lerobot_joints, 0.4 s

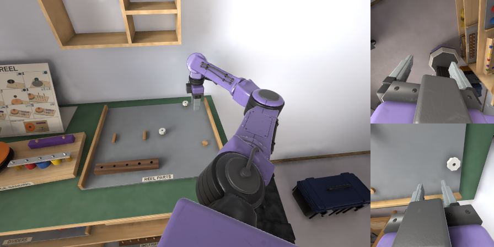R joints 108 104 74 74 -59 -111 -26, 304 -725 859, -1 1 -100, 53 -85 -1, 45. L joints 165 -12 -11 120 35 -57 -5, 428 275 950, 0 0 -100, 0 -100 0, 94. Torso joints 674. Base. Head -67 44. Camera 82 -76 1394, 28 -66 -70, -92 -39 0
{"right_j1.pos": 108.3, "right_j2.pos": 104.4, "right_j3.pos": 73.9, "right_j4.pos": 73.8, "right_j5.pos": -58.6, "right_j6.pos": -110.7, "right_j7.pos": -26.3, "right_grip.pos": 48, "left_j1.pos": 165.0, "left_j2.pos": -12.3, "left_j3.pos": -10.8, "left_j4.pos": 120.0, "left_j5.pos": 34.7, "left_j6.pos": -57.0, "left_j7.pos": -5.5, "left_grip.pos": 100, "t1.pos": 674.5, "forward.pos": 0.0, "left.pos": 0.0, "turn_left.pos": 0.0, "pan.pos": -67.0, "tilt.pos": 44.2}

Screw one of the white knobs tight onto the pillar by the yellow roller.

{"right_j1.pos": 106.9, "right_j2.pos": 88.1, "right_j3.pos": 67.2, "right_j4.pos": 53.5, "right_j5.pos": -53.7, "right_j6.pos": -103.6, "right_j7.pos": -45.1, "right_grip.pos": 48, "left_j1.pos": 165.1, "left_j2.pos": -12.3, "left_j3.pos": -10.8, "left_j4.pos": 120.0, "left_j5.pos": 34.7, "left_j6.pos": -57.0, "left_j7.pos": -5.5, "left_grip.pos": 100, "t1.pos": 674.5, "forward.pos": 0.0, "left.pos": 0.0, "turn_left.pos": 0.0, "pan.pos": -66.8, "tilt.pos": 44.2}
